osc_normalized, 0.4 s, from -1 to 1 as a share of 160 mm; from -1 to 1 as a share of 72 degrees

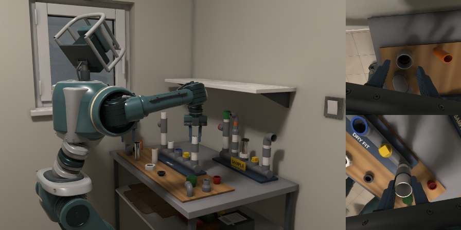R 546 -76 188, 0 1 -100, 78 -62 0, 31. L 471 464 86, -1 1 -100, 90 -43 -1, 55. Base. Camera -467 -1249 568, 59 79 -17, 80 -60 1

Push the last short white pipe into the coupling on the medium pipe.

[0.000, 0.000, 0.000, 0.000, 0.000, 0.000, 0.21, 0.000, 0.000, 0.000, 0.000, 0.000, 0.000, 0.00, 0.000, 0.000, 0.000]
